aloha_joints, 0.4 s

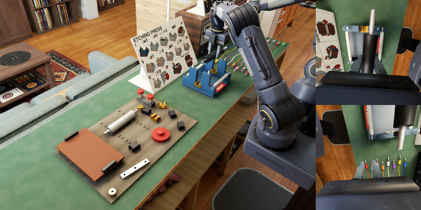R joints -7 16 3 104 -22 65 -72, 422 -209 176, 0 1 -100, 100 3 0, 22. L joints -26 48 16 69 -28 79 -43, 498 -48 186, 0 0 -100, -100 0 0, 35. Torso joints 530. Base. Camera -71 957 773, 53 -56 -64, -72 -69 1
[-0.451, 0.836, 0.273, 1.207, -0.487, 1.377, -0.749, 0.32, -0.117, 0.274, 0.044, 1.813, -0.391, 1.141, -1.256, 0.20, 0.530, 0.000, 0.000, 0.000]

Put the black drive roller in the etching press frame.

[-0.450, 0.828, 0.275, 1.212, -0.486, 1.378, -0.749, 0.23, -0.121, 0.270, 0.046, 1.818, -0.393, 1.141, -1.251, 0.20, 0.530, 0.014, -0.033, 0.069]
